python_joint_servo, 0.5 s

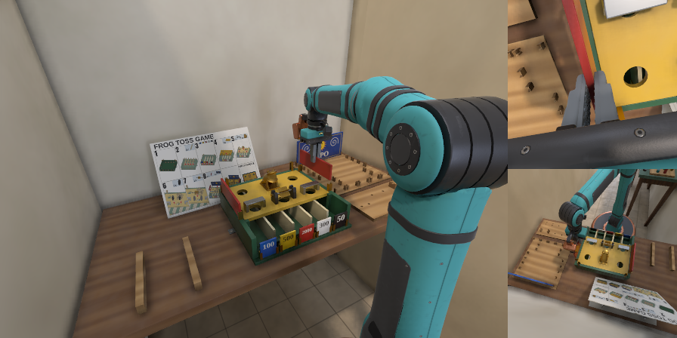R joints 22 -2 99 0 83 -21, 593 -218 984, -1 0 -100, 2 100 0, 7. Base. Camera -73 333 1354, 83 -36 -43, -43 -90 -6
arm.servo_j([0.390, -0.036, 1.735, 0.001, 1.446, -0.371])
arm.gripper.move(0.007)
base.move(0.000, 0.000, 0.000)

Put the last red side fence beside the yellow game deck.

arm.servo_j([0.388, -0.041, 1.765, -0.003, 1.411, -0.369])
arm.gripper.move(0.000)
